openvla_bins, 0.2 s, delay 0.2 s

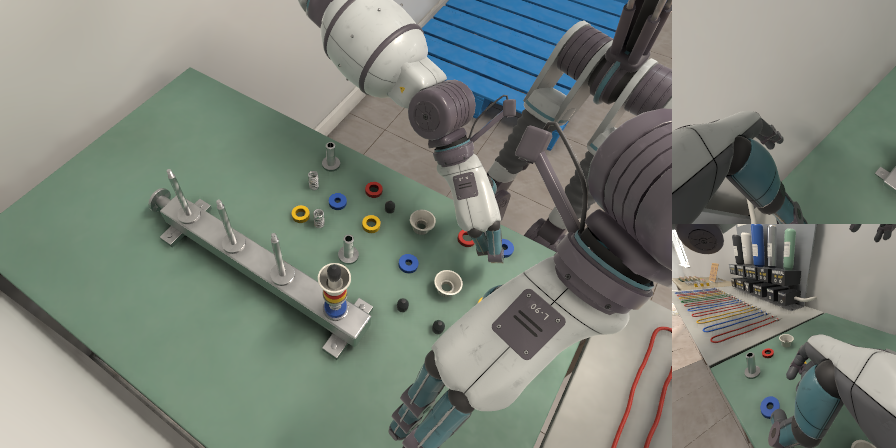R 284 24 872, 48 52 71, -9 83 -55, 33, tips 24 20 141, 24 93 137, 8 54 93. L 119 150 464, 2 55 83, 77 -54 35, 119, tips 21 13 152, 30 -130 154, 6 -130 154. Base. Camera 794, -2 -55 -83

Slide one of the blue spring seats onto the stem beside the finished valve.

134 129 129 128 128 128 63 128 129 127 128 128 128 128 128 128 128 128 128 128 128 128 255 128 128 128 128 128 128 128 128 128 128 128 128
